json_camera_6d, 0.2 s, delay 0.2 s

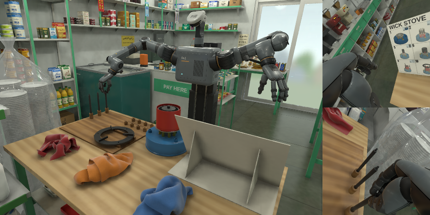R -407 -117 1515, -2 94 34, -86 15 -48, 3, tips 17 37 123, 24 57 125, 6 55 124, -13 40 66. L 484 -57 935, -2 94 33, -18 -33 93, 96, tips 17 13 122, 29 -106 123, 6 -107 125, -18 -107 121. Camera 579, 2 -94 -33
{"right": {"position": [-0.407, -0.117, 1.515], "rotation": [0.503, 0.303, -0.809, -0.864, 0.152, -0.480], "gripper": 0.003, "thumb": [0.017, 0.037, 0.123], "index": [0.024, 0.057, 0.125], "middle": [0.006, 0.055, 0.124], "ring": [-0.013, 0.040, 0.066]}, "left": {"position": [0.484, -0.057, 0.935], "rotation": [-0.983, 0.044, -0.177, -0.182, -0.326, 0.928], "gripper": 0.096, "thumb": [0.017, 0.013, 0.122], "index": [0.029, -0.106, 0.123], "middle": [0.006, -0.107, 0.125], "ring": [-0.018, -0.107, 0.121]}}

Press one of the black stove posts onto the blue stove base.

{"right": {"position": [-0.406, -0.136, 1.509], "rotation": [0.503, 0.303, -0.809, -0.864, 0.152, -0.480], "gripper": 0.000, "thumb": [0.018, 0.049, 0.120], "index": [0.023, 0.051, 0.122], "middle": [0.006, 0.050, 0.122], "ring": [-0.013, 0.040, 0.061]}, "left": {"position": [0.484, -0.057, 0.935], "rotation": [-0.983, 0.043, -0.177, -0.182, -0.326, 0.928], "gripper": 0.096, "thumb": [0.017, 0.013, 0.122], "index": [0.029, -0.106, 0.123], "middle": [0.006, -0.107, 0.125], "ring": [-0.018, -0.107, 0.121]}}
